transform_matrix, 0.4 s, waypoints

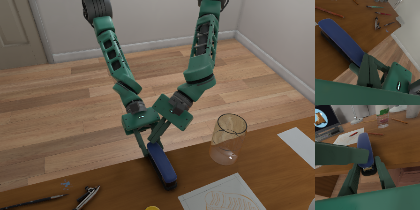R 532 -178 726, 94 11 -33, 11 -99 -1, 38. L 519 -190 759, 33 -74 -59, -78 -57 27, 0. Base. Camera 971 -309 1313, -72 23 -66, 29 96 1
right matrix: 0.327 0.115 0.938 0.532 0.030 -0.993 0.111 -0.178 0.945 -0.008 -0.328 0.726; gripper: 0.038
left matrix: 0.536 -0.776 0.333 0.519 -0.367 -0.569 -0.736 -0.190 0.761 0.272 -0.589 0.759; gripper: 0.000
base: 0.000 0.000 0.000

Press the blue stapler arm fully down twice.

right matrix: 0.324 0.115 0.939 0.531 0.030 -0.993 0.111 -0.178 0.946 -0.008 -0.325 0.727; gripper: 0.026
left matrix: 0.552 -0.768 0.325 0.521 -0.384 -0.580 -0.719 -0.188 0.741 0.272 -0.615 0.771
